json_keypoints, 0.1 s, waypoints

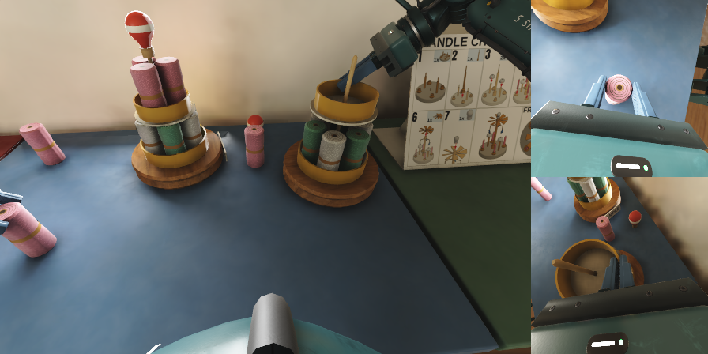R 600 -148 203, 13 70 -71, 98 -17 1, 4. L 337 418 98, 24 -67 -70, -94 -34 0, 45. Base. Head 1 43. Camera 112 1 394, 73 2 -68, 2 -100 0
{"right": {"points": [584.5, -231.5, 287.9, 587.7, -145.8, 203.2, 611.8, -150.1, 203.3]}, "left": {"points": [307.9, 497.8, 182.8, 306.4, 406.6, 98.3, 367.5, 428.5, 98.5]}, "base": [0.0, 0.0, 0.000], "head": [0.022, 0.752]}

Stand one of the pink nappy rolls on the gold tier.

{"right": {"points": [585.3, -231.2, 264.3, 589.8, -146.0, 179.3, 609.9, -149.6, 179.2]}, "left": {"points": [308.2, 498.2, 180.9, 308.6, 407.7, 96.4, 365.9, 428.5, 96.4]}, "base": [0.1, -0.1, 0.001], "head": [0.012, 0.747]}
